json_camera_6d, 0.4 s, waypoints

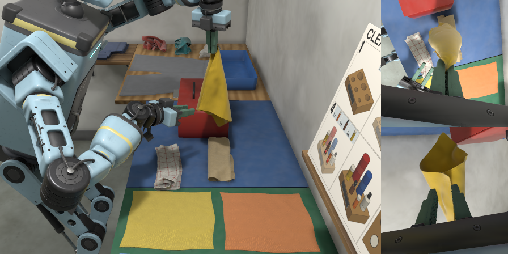R -9 -55 1231, 74 -13 66, -65 -37 66, 24. L 68 -247 1194, 6 81 59, 88 24 -41, 2. Base. Camera 769, 0 -87 -48
{"right": {"position": [-0.009, -0.055, 1.231], "rotation": [-0.161, 0.922, 0.353, -0.655, -0.367, 0.661], "gripper": 0.024}, "left": {"position": [0.068, -0.247, 1.194], "rotation": [0.472, -0.539, 0.698, 0.880, 0.236, -0.412], "gripper": 0.002}, "base": [0.000, 0.000, 0.000]}

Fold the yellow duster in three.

{"right": {"position": [-0.002, -0.067, 1.249], "rotation": [-0.175, 0.918, 0.356, -0.616, -0.384, 0.688], "gripper": 0.024}, "left": {"position": [0.069, -0.246, 1.192], "rotation": [0.432, -0.549, 0.715, 0.900, 0.215, -0.378], "gripper": 0.000}, "base": [0.000, 0.000, 0.000]}
